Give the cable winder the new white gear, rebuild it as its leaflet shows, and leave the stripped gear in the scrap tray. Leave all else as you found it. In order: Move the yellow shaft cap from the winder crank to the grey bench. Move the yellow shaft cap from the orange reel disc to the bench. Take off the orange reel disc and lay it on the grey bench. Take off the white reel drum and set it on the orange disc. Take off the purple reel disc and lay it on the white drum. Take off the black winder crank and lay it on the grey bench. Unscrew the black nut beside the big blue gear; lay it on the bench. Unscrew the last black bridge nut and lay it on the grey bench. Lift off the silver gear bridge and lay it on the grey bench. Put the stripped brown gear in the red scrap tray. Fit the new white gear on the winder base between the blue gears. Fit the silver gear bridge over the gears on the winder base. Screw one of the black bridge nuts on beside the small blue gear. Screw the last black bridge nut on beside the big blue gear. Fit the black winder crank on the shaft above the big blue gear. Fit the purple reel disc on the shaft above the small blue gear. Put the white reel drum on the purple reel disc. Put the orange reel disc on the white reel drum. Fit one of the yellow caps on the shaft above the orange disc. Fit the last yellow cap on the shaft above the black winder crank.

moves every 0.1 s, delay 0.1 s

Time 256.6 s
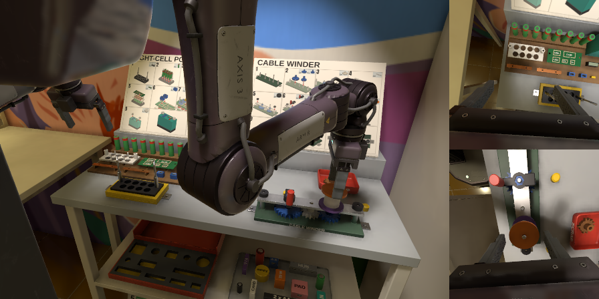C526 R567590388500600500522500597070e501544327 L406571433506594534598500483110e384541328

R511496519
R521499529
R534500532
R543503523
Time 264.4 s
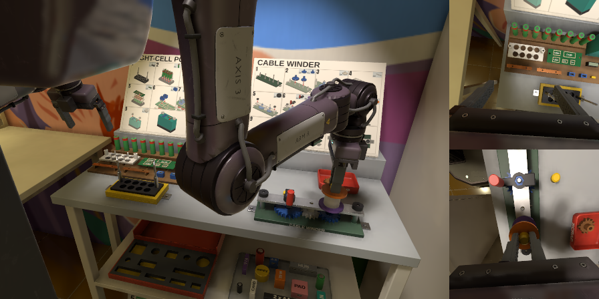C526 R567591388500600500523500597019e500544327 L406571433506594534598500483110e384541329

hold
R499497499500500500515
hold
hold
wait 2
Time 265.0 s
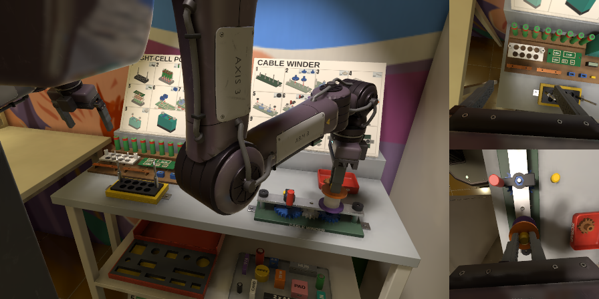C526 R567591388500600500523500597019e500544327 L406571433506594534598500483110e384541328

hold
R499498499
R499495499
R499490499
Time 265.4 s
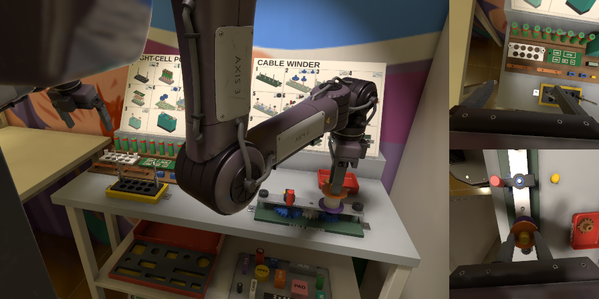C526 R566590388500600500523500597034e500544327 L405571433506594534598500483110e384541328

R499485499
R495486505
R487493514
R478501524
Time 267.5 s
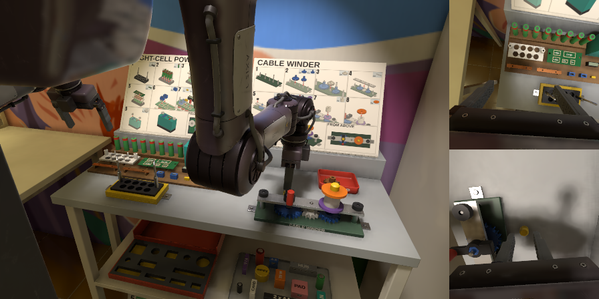C526 R546606414500600500523500597034e502544336 L405571433506594534598500483110e384541328

R500517499
R500517499
R500511499
R500505499
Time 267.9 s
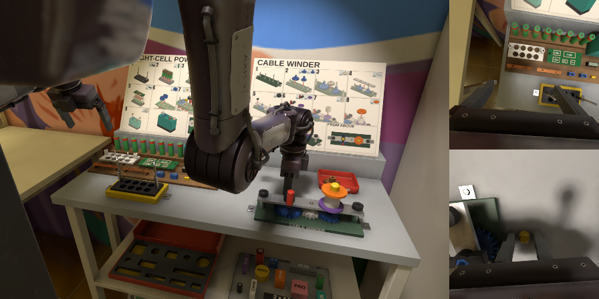C526 R546613414500600500523500597034e501544337 L405571433506594534598500483110e384541328

hold
hold
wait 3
R500500499
hold
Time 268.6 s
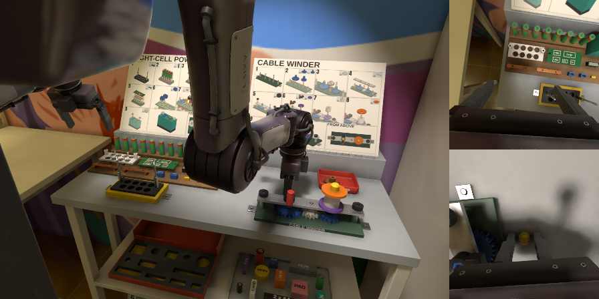C526 R546614414500600500523500597034e501544337 L405571433506594534598500483110e384541328

hold
hold
R500499500501500500466
hold
hold
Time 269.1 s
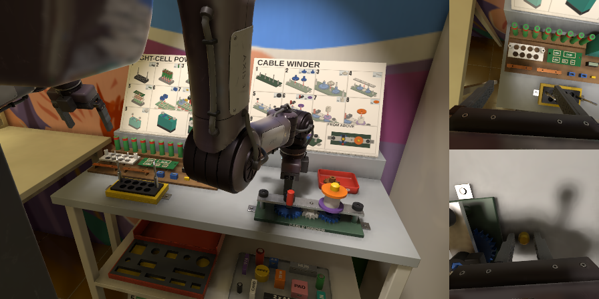C526 R546614414500600501523499597034e501544337 L405571433506594534598500483110e384541328

hold
hold
hold
R500498499
R500496499
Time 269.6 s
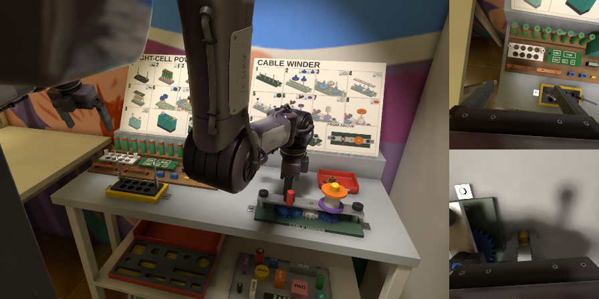C526 R546614414500600501522499597019e501544337 L405571433506594534598500483110e384541328

R500489499
R499478499
R499468495500503500500
R498461489500509500500
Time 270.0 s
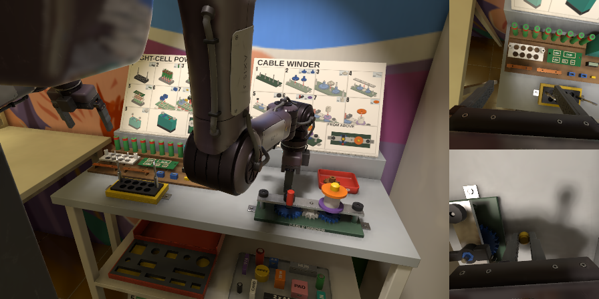C526 R546607414500600501523499597019e501544336 L405571433506594534598500483110e384541328

R497465480500521500500
R495476467499535500500
R495488461499541500500
R495496463500538501500
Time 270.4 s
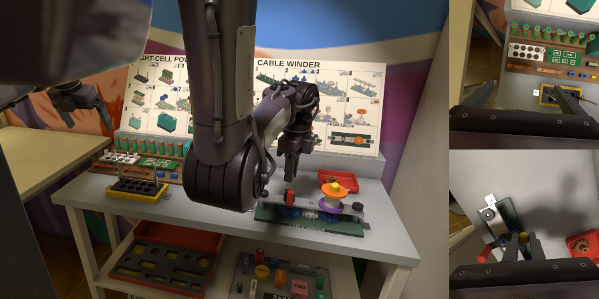C526 R544594403501600501559499581019e502544326 L405571433506594534598500483110e384541328

R496501472500529501500
R497504484499517500500
R499504493499507500500
R500502498500502500500
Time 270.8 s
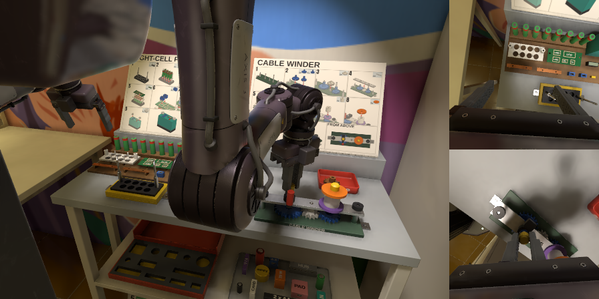C526 R542595393500600500584500554019e500543317 L405571433506594534598500483110e384541328

hold
R500499499
hold
hold
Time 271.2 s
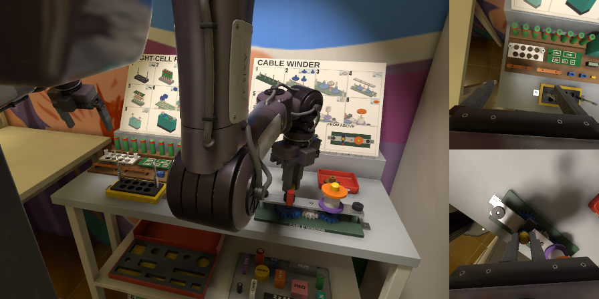C526 R543595393500600500585500553019e499543317 L405571433506594534598500483110e384541328

R500500499
R500502499
R500503499
R499504499
R499504499
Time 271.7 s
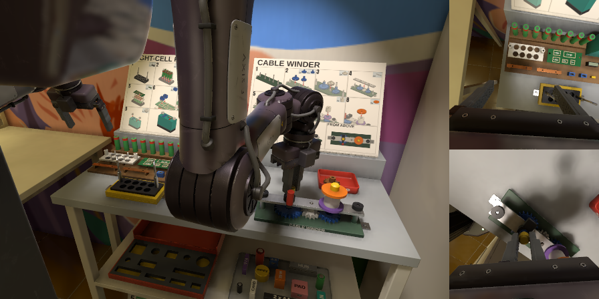C526 R543596393500600500585500553019e499543317 L405571433506594534598500483110e384541328

R500504499
R500504499
R500505499
R500506499
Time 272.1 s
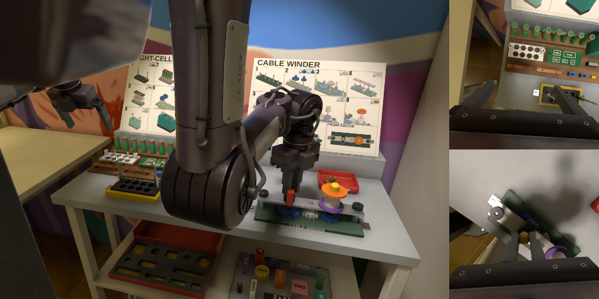C526 R543598393500600501585500553019e498543318 L405571433506594534598500483110e384541328

hold
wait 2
R500502498
R500500498
R500499498
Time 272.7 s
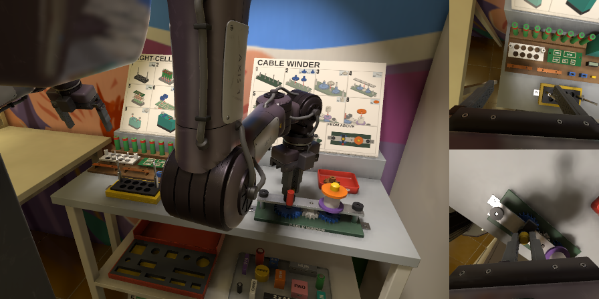C526 R543598393500600501585500553019e498543318 L405572433506594534598500483110e384541329

R500498499
hold
hold
hold
R500498499500500500540
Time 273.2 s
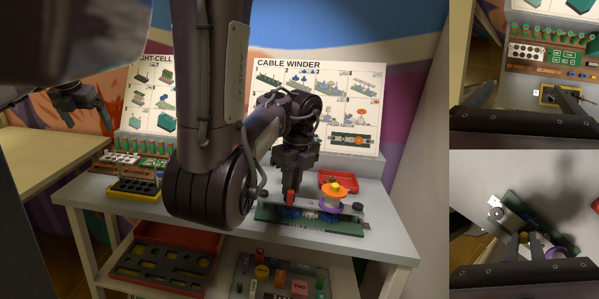C526 R543598393500600500585500553019e498543318 L405571433506594534598500483110e384541328

R500498499500500500540
R500498499500500499540
R500498499500500499540
R500498499500500500540
hold
R499500499
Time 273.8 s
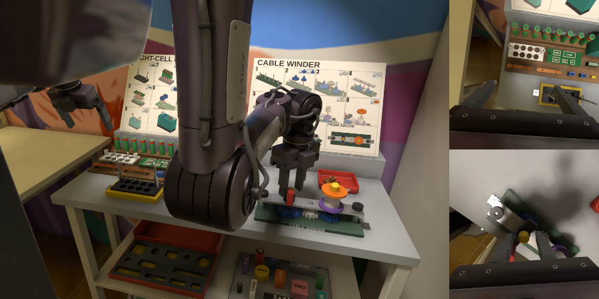C526 R543597393501600500585499553049e499543317 L405571433506594534598500483110e384541328

hold
R499499499
R499497499
R500493499
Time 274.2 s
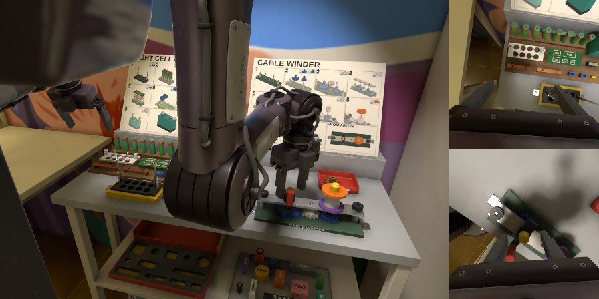C526 R543597393500600500585500553060e499543317 L405571433506594534598500483110e384541328

R500484499
R499473497
R498463490e515497487
R497458482
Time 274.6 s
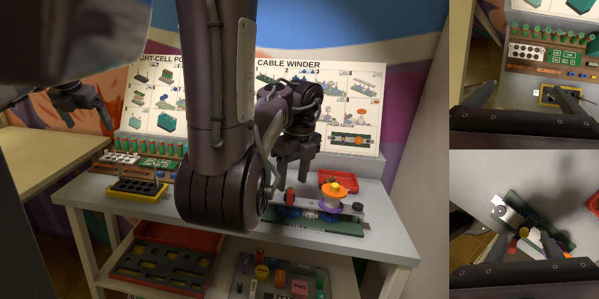C526 R542590393501600500585499553060e503543315 L405571433506594534598500483110e384541328

R494459472
R493466466
R495480474
R497492485
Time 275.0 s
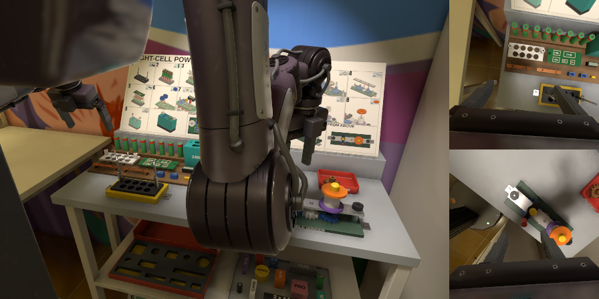C526 R540573382501600501585499553060e506540303 L406571433506594534598500483110e384541328

hold
hold
R500500499
hold
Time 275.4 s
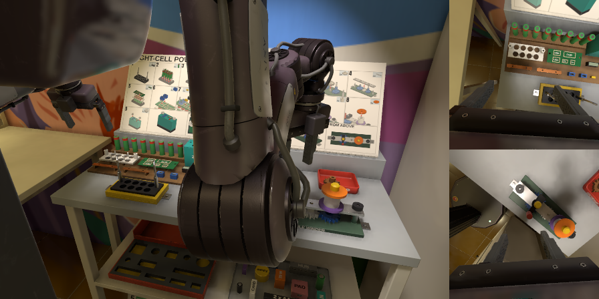C526 R539571379500600500585499553060e506538301 L405572433506594534598500483110e384542329

R499499498
hold
hold
hold
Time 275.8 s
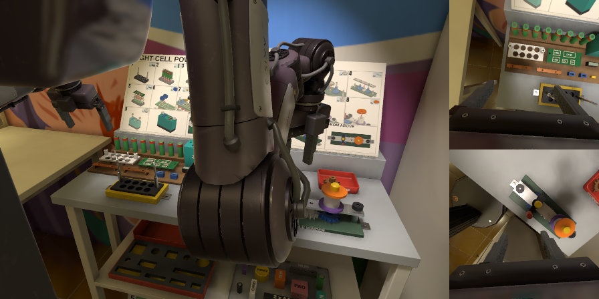C526 R539571378500600500585499553060e506538300 L405571433506594534598500483110e384541329

hold
hold
hold
hold
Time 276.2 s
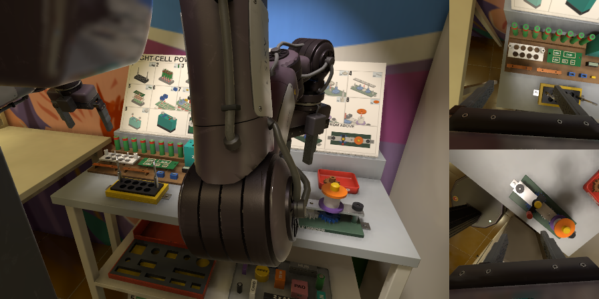C526 R539571379500600500585500553060e506538300 L405571433506594534598500483110e384541329

hold
hold
hold
hold
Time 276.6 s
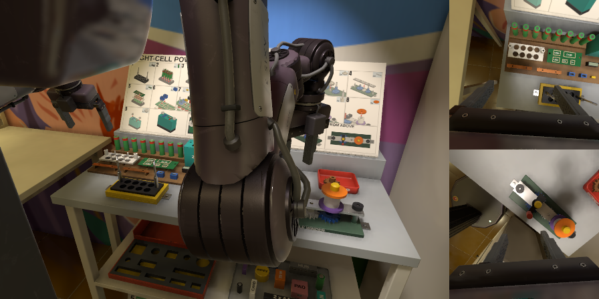C526 R539571378500600500585500553060e506538300 L405571433506594534598500483110e384541329

done
